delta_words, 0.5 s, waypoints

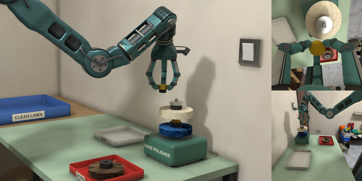R 100 214 1343, -1 100 0, -12 0 -99, 34, tips 0 -24 151, 22 13 152, -23 13 151. Base. Camera 479, 0 17 99, 100 -1 0

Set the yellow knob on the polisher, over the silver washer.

R right 44 down 2 near 1 ccw 19 close 15t500523488i470483481m529484483 B500500500
